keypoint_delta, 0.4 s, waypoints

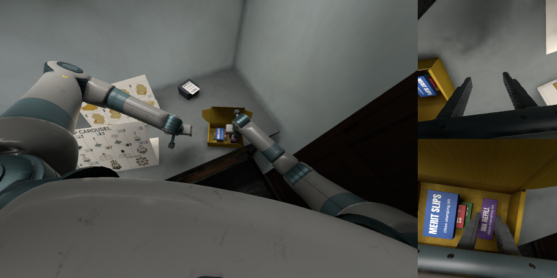R 161 852 445, 1 97 22, 100 0 -6, 31. L -146 754 409, 2 94 34, -100 0 6, 68. Base. Camera 874, 0 90 45, 100 0 0

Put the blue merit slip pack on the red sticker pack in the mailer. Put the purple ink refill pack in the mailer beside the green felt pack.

R502501500505500500496500500 L501500500500500500500500500 B500500500
